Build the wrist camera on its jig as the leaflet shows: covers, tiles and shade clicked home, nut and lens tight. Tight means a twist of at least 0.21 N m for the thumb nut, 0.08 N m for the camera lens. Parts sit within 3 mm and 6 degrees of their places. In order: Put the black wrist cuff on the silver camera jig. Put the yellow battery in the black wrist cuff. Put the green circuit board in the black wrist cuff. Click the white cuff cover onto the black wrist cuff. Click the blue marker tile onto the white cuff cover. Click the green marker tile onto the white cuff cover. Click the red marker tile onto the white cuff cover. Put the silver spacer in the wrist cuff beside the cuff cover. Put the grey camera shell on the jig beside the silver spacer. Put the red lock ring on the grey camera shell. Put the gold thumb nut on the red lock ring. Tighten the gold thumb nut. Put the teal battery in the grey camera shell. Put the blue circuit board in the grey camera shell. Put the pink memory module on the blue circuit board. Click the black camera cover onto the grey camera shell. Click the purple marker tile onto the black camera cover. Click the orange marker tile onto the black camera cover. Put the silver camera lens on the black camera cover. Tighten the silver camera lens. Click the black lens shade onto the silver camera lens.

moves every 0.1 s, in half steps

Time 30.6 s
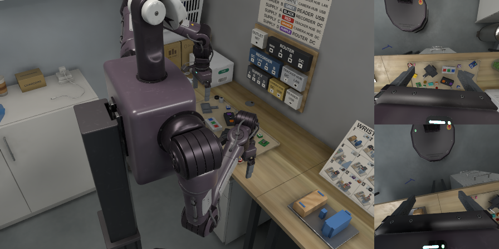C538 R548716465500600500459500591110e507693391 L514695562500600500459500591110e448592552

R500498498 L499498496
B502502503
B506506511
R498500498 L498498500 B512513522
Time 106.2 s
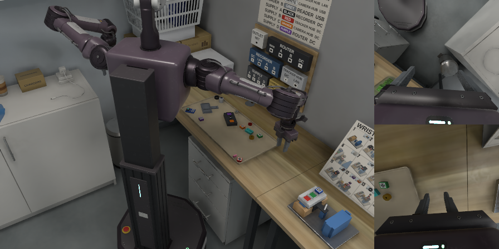C538 R610753534500600500543500410036e580649474 L393721650500600500405500532110e355618595

R467514596500506500500
R465514596502506500500
R466512594502506500500
R466512594
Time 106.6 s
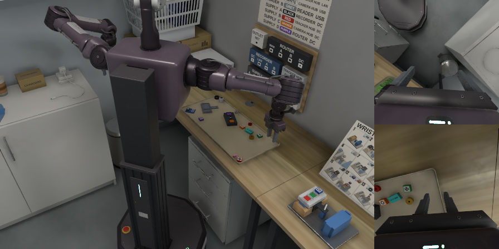C538 R603757555500600500539500408036e589647492 L393721650500600500405500532110e355618595

R466514594500504502500
R467514588
R472510576500502500500
R478506556
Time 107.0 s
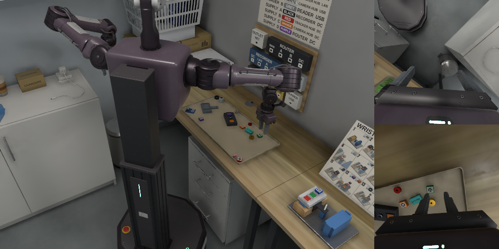C538 R596760574500600500537500407036e593647512 L393721650500600500405500532110e355618595

R486504536
R493502516
hold
R500498498
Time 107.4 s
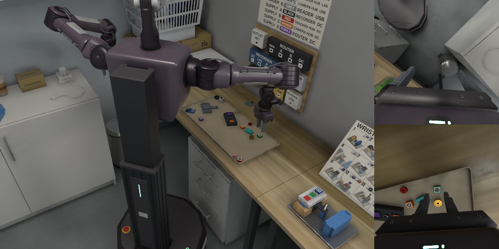C538 R595760577500600500537500407036e593647517 L393721650500600500405500532110e355618595

hold
R500500498
R502516498
R501534496
R500540498502502500500
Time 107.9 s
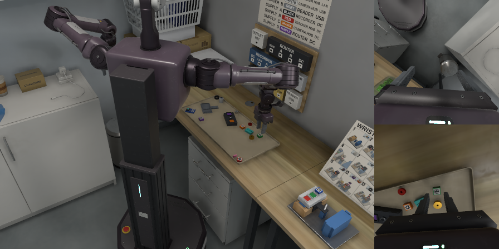C538 R595764577500600500537500407036e593648519 L393721650500600500405500532110e355618595

R500538498
R500530498
R500520498
R500510498
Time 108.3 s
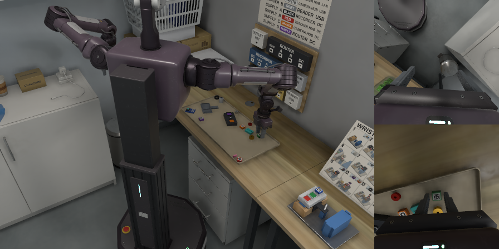C538 R595771577500600500536500407036e593651522 L393721650500600500405500532110e355618595

hold
hold
R498498498500500500464
hold
R500498500
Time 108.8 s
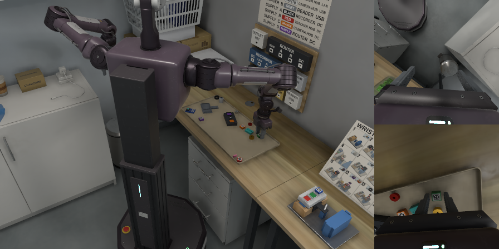C538 R595772577500600500536500407029e593651522 L393721650500600500405500532110e355618595

hold
hold
hold
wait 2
R500476492
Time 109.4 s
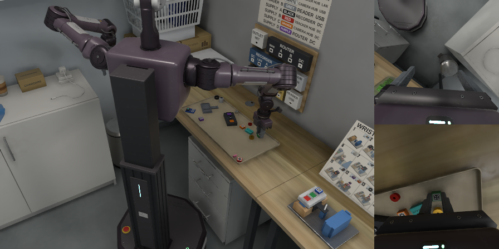C538 R595771577500600500536500407023e593651522 L393721650500600500405500532110e355618595

R502452483
R509442459
R515446433500498500500
R521458413
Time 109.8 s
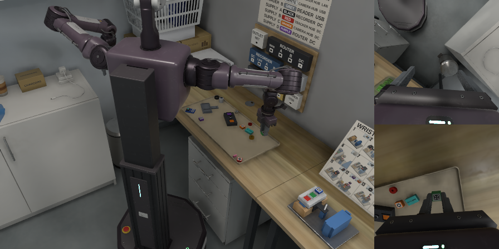C538 R598760567500600501537501407023e593647508 L393721650500600500405500532110e355618595

R525472404500496500500
R525480402
R525484402498496500500
R525484402498494500500
